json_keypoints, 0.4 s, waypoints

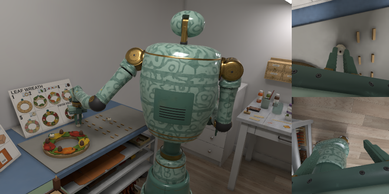R 362 -196 789, 0 0 -100, 0 -100 0, 110. L 88 637 843, 0 0 -100, 69 -73 0, 16. Base. Camera -1131 -106 1530, 92 22 -33, 25 -97 6
{"right": {"points": [361.8, -195.6, 909.0, 361.7, -130.6, 789.0, 361.7, -260.6, 789.0]}, "left": {"points": [88.0, 637.0, 963.0, 100.1, 623.9, 843.0, 75.6, 649.7, 843.0]}, "base": [0.0, 0.0, 0.000]}

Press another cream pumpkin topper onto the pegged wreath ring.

{"right": {"points": [361.5, -195.7, 909.0, 361.5, -130.7, 789.0, 361.5, -260.7, 789.0]}, "left": {"points": [87.7, 636.8, 960.0, 99.7, 623.8, 840.0, 75.2, 649.6, 840.0]}, "base": [0.1, -0.1, 0.000]}
